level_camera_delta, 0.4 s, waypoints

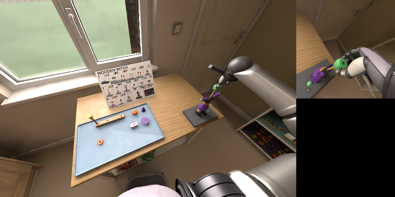R 395 371 417, -6 100 7, 75 0 66, 31, tips 13 16 104, 20 60 105, 5 59 105, -9 37 47. Base. Head -7 49. Camera 657, 0 75 66, 100 0 0

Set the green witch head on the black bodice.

R500524501500501500485t501507499i499496499m500497499r500500500 B500500500
